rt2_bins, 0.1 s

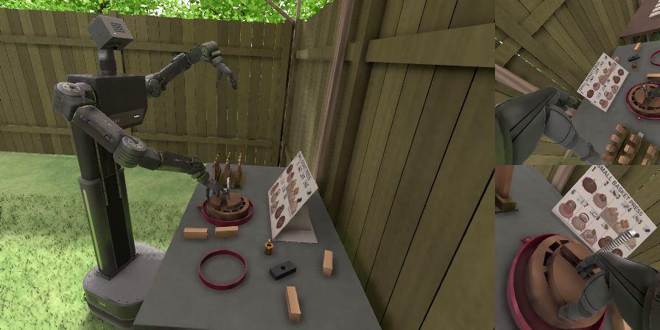R 532 96 69, 4 1 -100, 93 36 4, 58, tips 13 4 104, 20 78 105, 5 72 105, -9 35 47, -18 35 43. L 429 374 560, 0 0 -100, -100 0 0, 81, tips 13 10 103, 18 -89 104, 3 -90 105, -11 -90 102, -24 -88 86. Base. Camera 1063 -861 715, -34 86 -39, 92 38 5

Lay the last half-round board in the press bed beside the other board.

0 128 128 129 130 122 128 57 128 128 128 128 128 128 128 129 128 128 128 128 128 128 128 128 128 128 128 128 128 0 128 128 128 128 128 128 128 128 128 128 128 128 128 128 128 128 128 128
